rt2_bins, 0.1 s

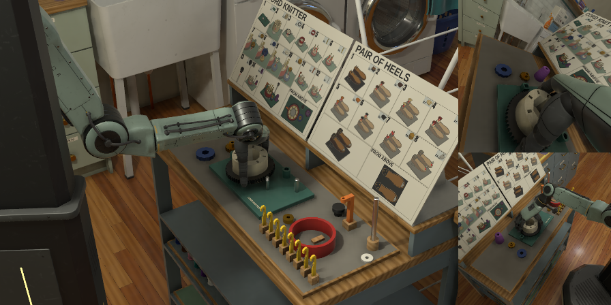R 376 -452 56, 2 1 -100, 98 -18 2, 115, tips 19 -16 146, 27 128 148, 5 129 148, -16 124 145. Base. Camera -1246 -460 1202, 83 3 -56, 0 -100 -5

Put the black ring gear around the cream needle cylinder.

0 128 128 126 127 125 128 12 128 128 128 128 128 128 128 128 128 128 128 128 128 128 128
